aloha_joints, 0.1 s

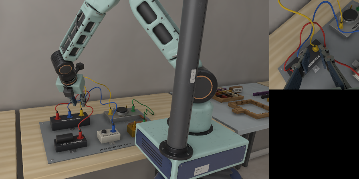R joints -63 34 -16 112 -51 40 123, 472 261 126, 55 -32 -77, -52 -86 -1, 28. Torso joints 403. Base. Camera -506 491 524, 84 -44 -31, -44 -89 6
[-1.104, 0.597, -0.275, 1.951, -0.886, 0.701, 2.152, 0.21, 0.403, 0.000, 0.000, 0.000]

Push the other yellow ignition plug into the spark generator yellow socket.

[-1.049, 0.466, -0.208, 1.921, -0.761, 0.806, 1.966, 0.21, 0.403, 0.000, 0.000, 0.000]
